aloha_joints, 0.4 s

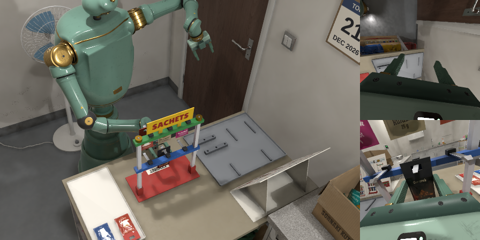R joints 36 9 -72 70 -28 -95 -46, 569 -110 167, 94 -35 0, -35 -94 -1, 66. L joints 126 76 -114 127 120 -124 61, 381 416 386, 21 37 -90, 45 78 43, 77. Torso joints 454. Base. Camera 1314 -998 1543, -43 57 -70, 76 65 7
[2.196, 1.332, -1.994, 2.220, 2.098, -2.171, 1.057, 0.70, 0.634, 0.157, -1.262, 1.221, -0.490, -1.665, -0.807, 0.60, 0.454, 0.000, 0.000, 0.000]

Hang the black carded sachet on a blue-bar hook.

[2.196, 1.332, -1.993, 2.219, 2.098, -2.171, 1.057, 0.70, 0.638, 0.152, -1.265, 1.202, -0.493, -1.655, -0.800, 0.57, 0.454, 0.000, 0.000, 0.000]
